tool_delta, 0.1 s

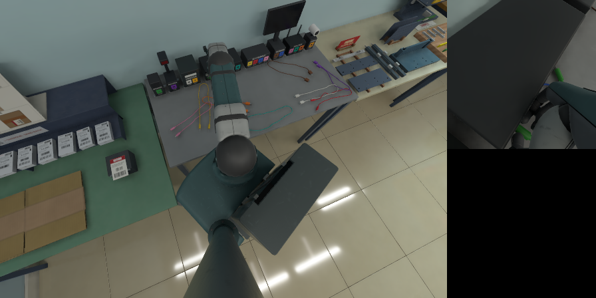R -91 874 838, -59 80 -3, 75 57 34, 9, tips 17 29 106, 18 63 108, 6 44 69. Base. Head -46 69. Camera 903, 0 93 36, 100 0 0

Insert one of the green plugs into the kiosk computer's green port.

R482497498500500500499t501502500i500501500m500500504 B500500500 E501500
